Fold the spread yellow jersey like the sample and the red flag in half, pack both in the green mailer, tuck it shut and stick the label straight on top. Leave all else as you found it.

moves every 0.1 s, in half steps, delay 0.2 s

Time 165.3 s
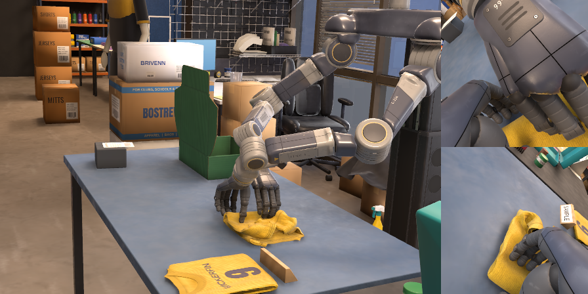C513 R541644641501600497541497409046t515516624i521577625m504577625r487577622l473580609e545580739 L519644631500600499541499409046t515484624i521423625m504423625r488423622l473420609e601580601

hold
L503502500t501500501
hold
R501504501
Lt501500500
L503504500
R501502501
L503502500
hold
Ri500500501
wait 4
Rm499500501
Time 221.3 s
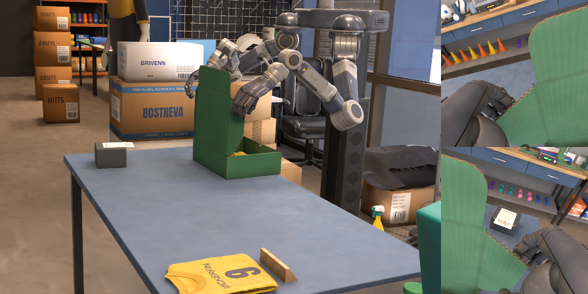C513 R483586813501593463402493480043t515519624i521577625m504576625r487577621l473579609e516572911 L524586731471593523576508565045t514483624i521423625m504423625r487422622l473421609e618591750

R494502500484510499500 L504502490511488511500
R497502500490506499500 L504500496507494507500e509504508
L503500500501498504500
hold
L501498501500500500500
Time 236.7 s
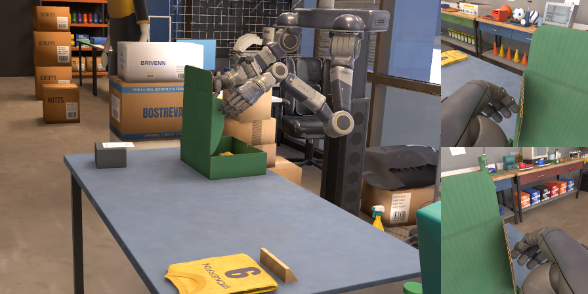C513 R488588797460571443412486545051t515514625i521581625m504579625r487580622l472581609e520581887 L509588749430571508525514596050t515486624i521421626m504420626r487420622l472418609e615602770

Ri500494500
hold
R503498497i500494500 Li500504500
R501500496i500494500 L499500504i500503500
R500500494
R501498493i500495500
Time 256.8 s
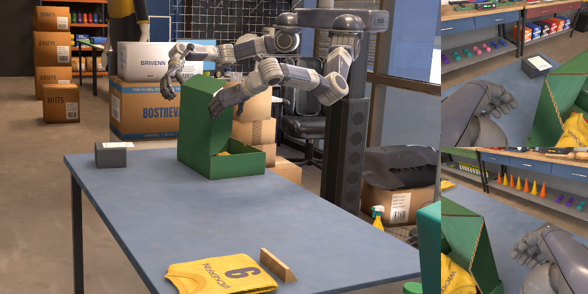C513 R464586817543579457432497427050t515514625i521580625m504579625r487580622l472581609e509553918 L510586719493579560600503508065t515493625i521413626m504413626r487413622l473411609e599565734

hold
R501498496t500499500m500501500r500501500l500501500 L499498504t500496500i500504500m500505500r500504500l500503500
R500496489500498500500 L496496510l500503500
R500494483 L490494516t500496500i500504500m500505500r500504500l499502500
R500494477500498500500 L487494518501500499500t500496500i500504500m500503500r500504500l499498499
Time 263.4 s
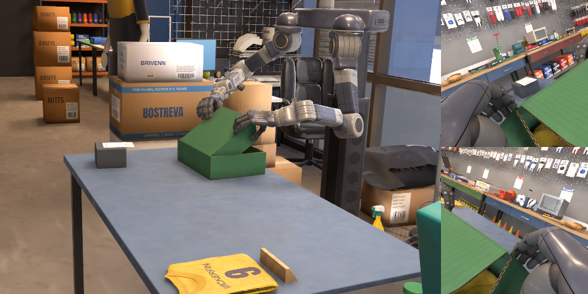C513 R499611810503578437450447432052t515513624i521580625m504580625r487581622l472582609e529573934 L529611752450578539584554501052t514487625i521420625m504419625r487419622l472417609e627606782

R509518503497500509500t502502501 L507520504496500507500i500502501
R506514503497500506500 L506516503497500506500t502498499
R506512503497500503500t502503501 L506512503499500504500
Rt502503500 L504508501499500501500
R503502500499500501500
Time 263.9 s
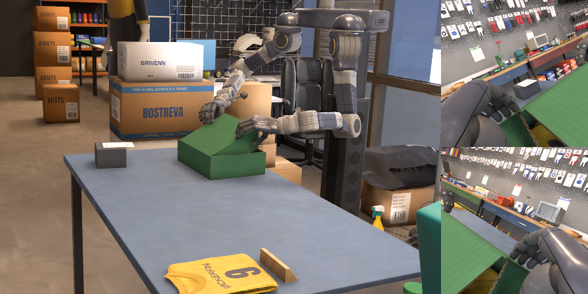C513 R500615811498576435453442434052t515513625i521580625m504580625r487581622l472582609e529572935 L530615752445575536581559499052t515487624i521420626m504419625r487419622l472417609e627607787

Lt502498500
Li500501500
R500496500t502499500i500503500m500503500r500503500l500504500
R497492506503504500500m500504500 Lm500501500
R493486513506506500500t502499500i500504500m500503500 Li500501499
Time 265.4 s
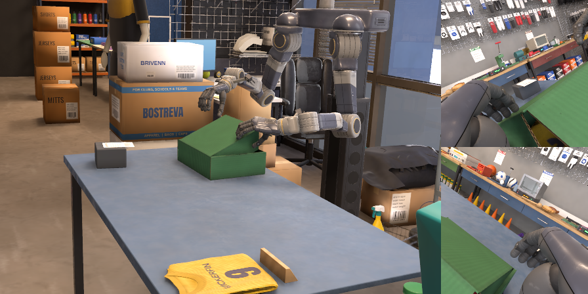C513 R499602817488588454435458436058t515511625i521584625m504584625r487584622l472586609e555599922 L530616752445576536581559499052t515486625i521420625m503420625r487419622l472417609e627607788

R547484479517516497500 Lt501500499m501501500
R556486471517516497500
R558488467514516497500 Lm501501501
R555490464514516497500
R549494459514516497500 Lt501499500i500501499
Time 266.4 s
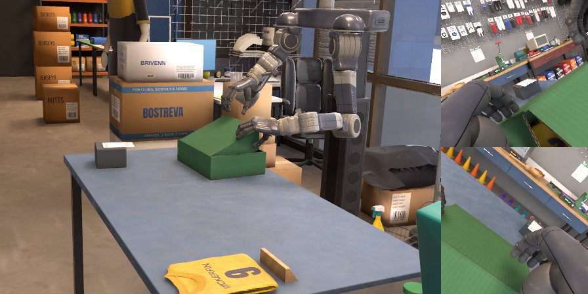C513 R522597799483597484416477450058t515511625i521584625m504584625r487584622l472586609e536595889 L530616752445576536581559499052t515487624i521420625m504420626r487419622l472417609e627607788

R528528460507506499500
R521530476503502500500
R513528490 Lt500499500m500500499
R507522496500500500500
R504512499 Li501501501
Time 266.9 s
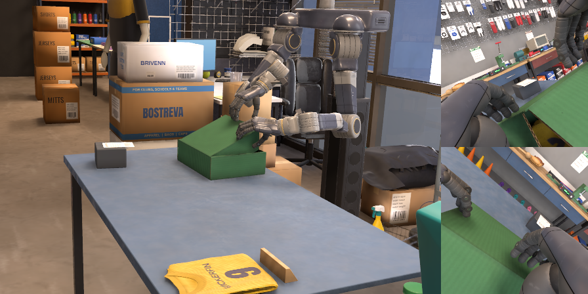C513 R529605788483598492413482455058t515511625i521584625m504584625r487584622l472586609e535591872 L530616752445576536581559499052t515487625i521420625m504420626r487419622l472417609e627607788

Lm500501500
hold
Rm500499500 Lm500500501
Li499500499
Lt501498499
R501500504
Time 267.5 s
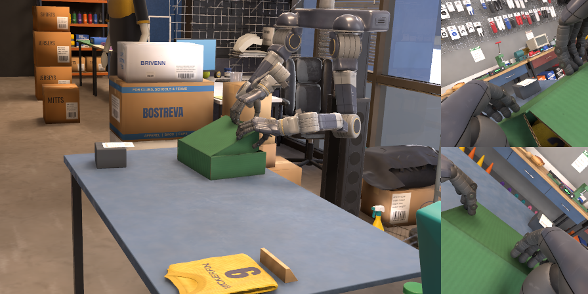C513 R529607787483598492413481455058t515511625i521584625m504584625r487584622l472586609e536592872 L530616752445576536581559499052t515487625i521420625m504420626r487419622l472417609e627607788

Rm500498500
L500498503
R500500503
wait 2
L504492496497500500500t500494500i500505500m500506499r500505500l500506500
Rm501498499 L506486489496502499500t500495500
L506480483493504499500m500505500r500505500
L504474482489506497500t500494500i500503500m500501500
Rm500498500 L498464482487508496500t501480496i500510499m500505499
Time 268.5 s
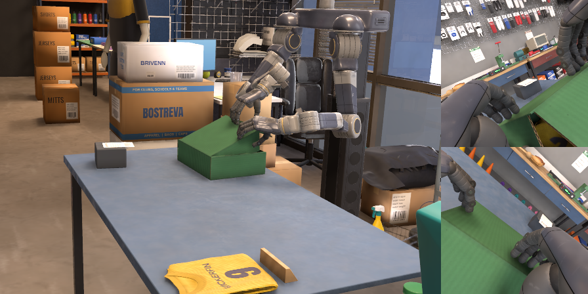C513 R529607788483598492413481455058t515511625i521584625m504584625r487584622l472586609e536592872 L531614751446576535581558498044t515483624i521424625m504424625r487423622l472421609e627607786

L493458482484510496500t500497500i500502500m500502500
L486458483483512494500t500505501i500498500m500499500e501476428
L480462486482512493500i500495501e498472428
L474474486480510494500m500498500
L469486492482510496500
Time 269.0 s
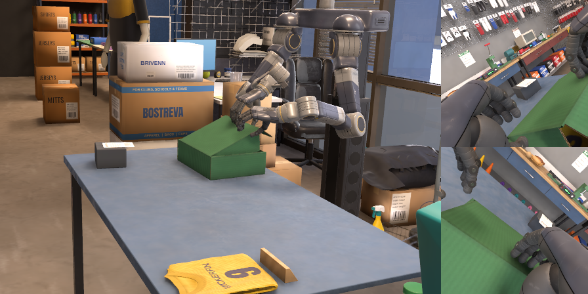C513 R529607788483598492413481455058t515511625i521584625m504583625r487584622l472586609e536592872 L529604744453584528583553481036t515478624i521427625m504426625r487425622l472423609e627601767

L459494499482512496500
Rm499498501 L451500502482512496500
L442506507482510496500
L436508513480510494500
Rm500499500 L432508517480510494500
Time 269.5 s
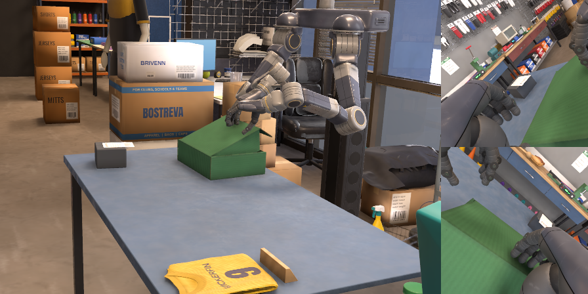C513 R529607787483598492413481455058t515511625i521584625m504583625r487584622l472586609e536592872 L518603742460590518582544463040t515481624i521426626m504425625r487425622l472423609e620594755

L429508520482510496500
L429510523482512496500e443464472
L432512523482512496500
Rm500500499 L438514523482510496500
L441516526482510496500
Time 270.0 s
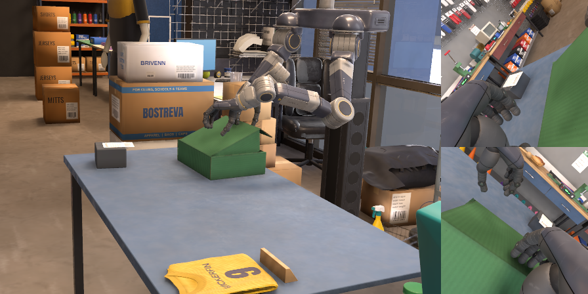C513 R529607787483598492413481455058t515511625i521584625m504583626r487584622l472586609e536592872 L500606746466594506580533449040t515481624i521426626m504425625r487425622l472423609e608587748

L444518529484508496500
L446522529487506496500
L448528530489508497500
Rm500501501 L448532533487508499500
L454536533487506499500
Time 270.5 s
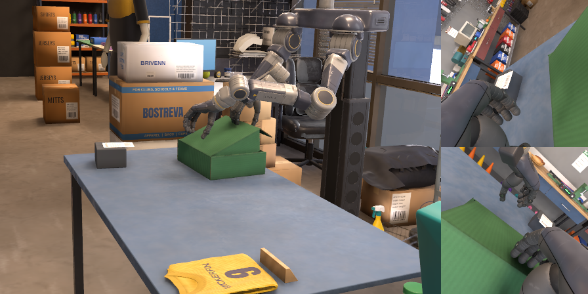C513 R529607788483598492413482455058t515511625i521584625m504583625r487584622l472586609e536592872 L482612752471595494575519437040t515481624i521426626m504425625r487425622l472423609e588578748

L462540533489506497500
L475542531491504497500
L487544530494504500500
L497544523
L503538514e496506510
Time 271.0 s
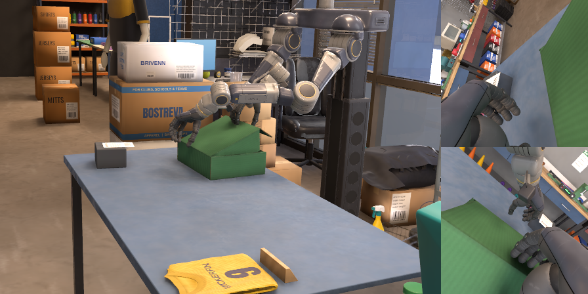C513 R529607788483598492413482455058t515511625i521584625m504584626r487584622l472586609e536592872 L471624761473595487572511431040t515481624i521426626m504425625r487425622l472423609e578576755

Rm500499499 L507528510
L510518507
L507508504
hold
hold
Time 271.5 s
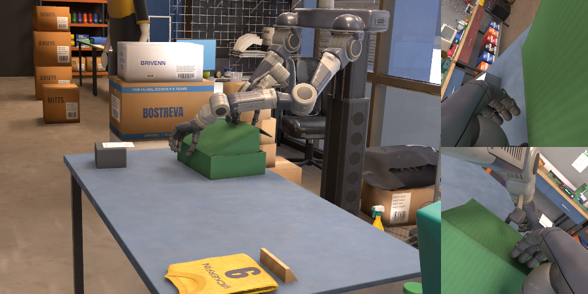C513 R529607788483598492413482455058t515511625i521584625m504584625r487584622l472586609e536592872 L472632763472595486571511431040t515481624i521426626m504425625r487425622l472423609e579579757

R503502503499500501500
R503504503497500506500m500500501
R503504503494500509500
R501506501493500510500m500499501
R499506501494500511500
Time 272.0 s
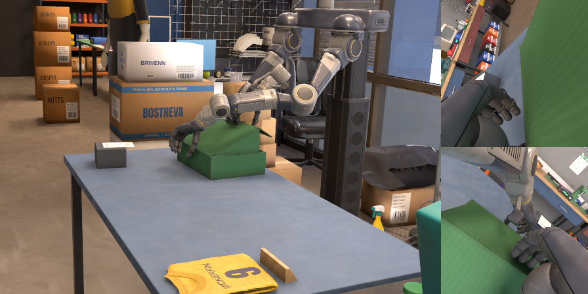C513 R529607788481598490413478455058t515511625i521584625m504584625r487584622l472586609e537593873 L472632763472595486571511431040t515481624i521426626m504425625r487425622l472423609e579579757

R497508500494500514500e499502510
R496508499492500514500
R494508500493500513500
R496508499494500511500
R496508499494500511500m500501499
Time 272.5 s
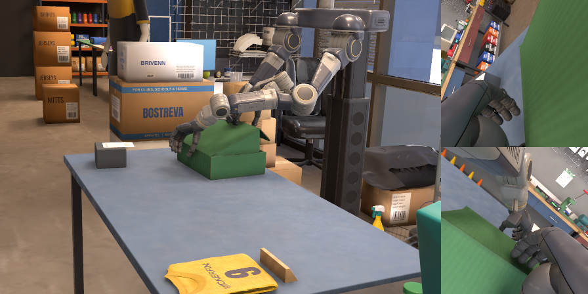C513 R528609787469594484417465457059t515509625i521584625m504583626r487584622l472586609e538594876 L472632763472595486571511431040t515481624i521426626m504425625r487425622l472423609e579578757

R493506499494500509500t501501499
R491506497496500507500
R490508496t501502499
R490506496497500503500
R490504496t500503500
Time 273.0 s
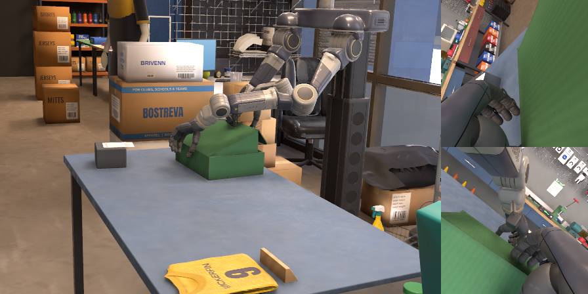C513 R526611786462590480420457459060t515508624i521584625m504584625r487584622l472586609e539595878 L472632763472595486571511431040t515481624i521426626m504425625r487425622l472423609e579578757

R491504497t500504501 Lt501500500
R491502497500500500500t500505501
R493502499501500499500
R496500499t501506500
R497500500t501506500
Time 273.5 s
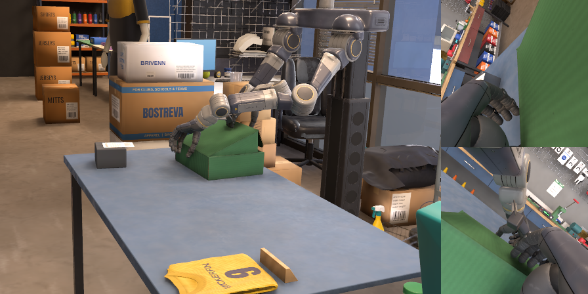C513 R524612785462590480420457459061t515508624i521584625m504584625r487584622l472586609e538595879 L472632763472595486571511431040t514480624i521426626m504425625r487425622l472423609e579578757

Lt502501500
Rt501506500
Lt503501500
Rt501507500
hold
R497498500
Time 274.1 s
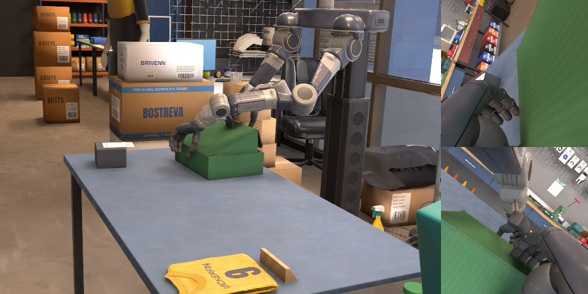C513 R523613785462590480420457458060t515509624i521584625m504584625r487584622l472586609e538595879 L472632763472595486571511431040t514480624i521426626m504425625r487425622l472423609e579578757

R496500499500502500500
R493500499 Lt503501501
R493500499501502499500
R493500499t500507500
R493500499 Lt504501500
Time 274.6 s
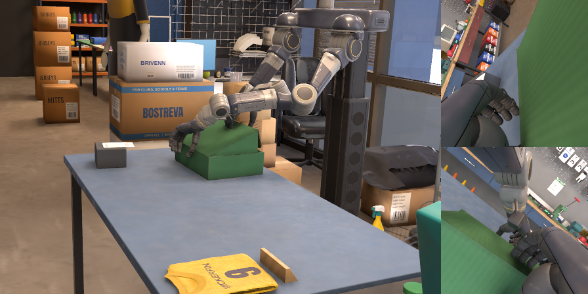C513 R523613784462591481419458459059t515510624i521584625m504584625r487584622l472586609e538595878 L472632763472595486571511431040t514480624i521426626m504425625r487425622l472423609e579578757

R493500499499502499500
R490500499500502497500i500499500
R490500499
R493500499
R494500500500502500500
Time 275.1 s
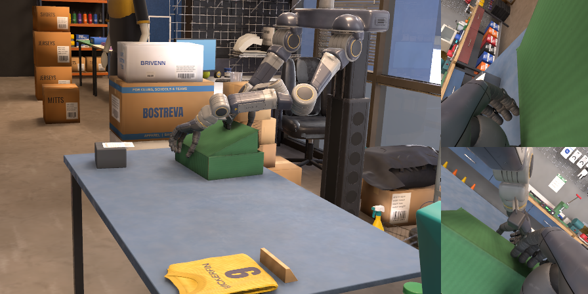C513 R521613784464592482418460459059t515510624i521584625m504584625r487584622l472586609e538594877 L472632763472595486571511431040t515480625i521426626m504425625r487425622l472423609e579578757

R494500500t500508500
R494500500500500500500 Lt504502500
hold
hold
hold
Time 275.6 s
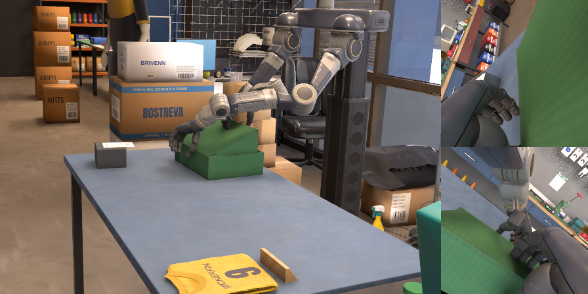C513 R520613783465592483417461460059t515510624i521583625m504584625r487584622l472586609e537594877 L472632763472595486571511431040t515480624i521426626m504425625r487425622l472423609e579578757

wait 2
R500500503
R503504503499500504500
R503508503
R503510503497500506500
R504512504496500507500e500502506
R503512503496502507500
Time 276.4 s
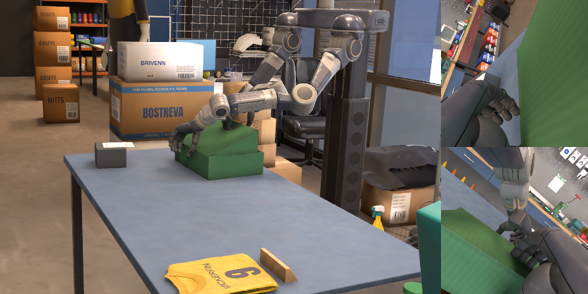C513 R521614783463591482418459460058t515511624i521584625m504584625r487584622l472586609e538595877 L472632763472595486571511430040t515481624i521426626m504425625r487425622l472423609e579578757

R501512504497502506500t501506500m500499501 Lt503502500
R503512503497500506500
R503512503497500506500m500498501
R503512503499500504500t501505500m500498500
R500510503501500499500
